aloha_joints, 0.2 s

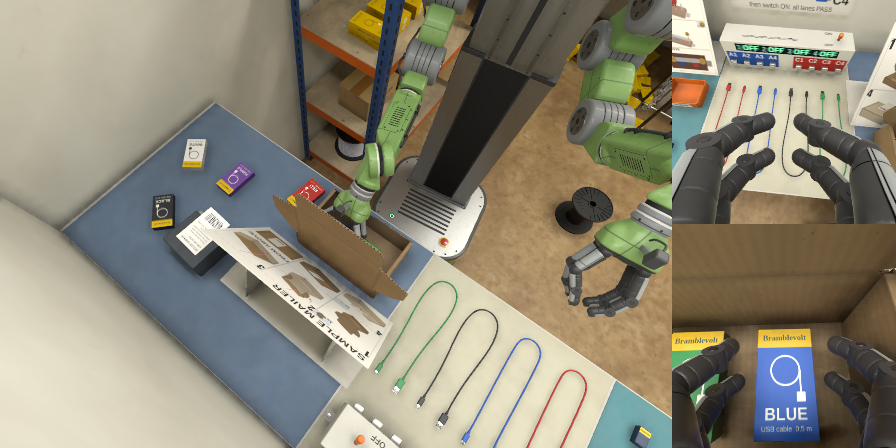R joints -6 -26 53 64 5 -62 125, 580 -189 836, 63 -10 -77, -16 -99 1, 76, tips 18 -46 146, 18 46 146, -18 46 147, -18 -46 146. L joints 17 -25 82 79 52 -115 113, 571 285 1143, 69 -5 -72, -7 -100 0, 15, tips 18 16 147, 18 -16 146, -18 -16 147, -18 16 147. Torso joints 760. Base. Camera 909 -23 1763, -36 -18 -91, -49 87 2
[0.304, -0.429, 1.426, 1.371, 0.916, -2.000, 1.972, 0.12, 0.018, 0.016, 0.147, 0.018, -0.016, 0.146, -0.018, -0.016, 0.147, -0.018, 0.016, 0.147, -0.100, -0.448, 0.927, 1.109, 0.081, -1.083, 2.188, 0.61, 0.018, -0.046, 0.146, 0.018, 0.046, 0.146, -0.018, 0.046, 0.147, -0.018, -0.046, 0.146, 0.760, 0.000, 0.000, 0.000]

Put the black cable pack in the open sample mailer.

[0.304, -0.430, 1.426, 1.372, 0.916, -2.000, 1.972, 0.12, 0.018, 0.015, 0.146, 0.018, -0.016, 0.147, -0.018, -0.016, 0.147, -0.018, 0.016, 0.147, -0.100, -0.487, 0.988, 1.155, 0.117, -1.164, 2.195, 0.61, 0.018, -0.047, 0.146, 0.018, 0.046, 0.146, -0.018, 0.047, 0.147, -0.018, -0.047, 0.147, 0.760, 0.000, 0.000, 0.000]
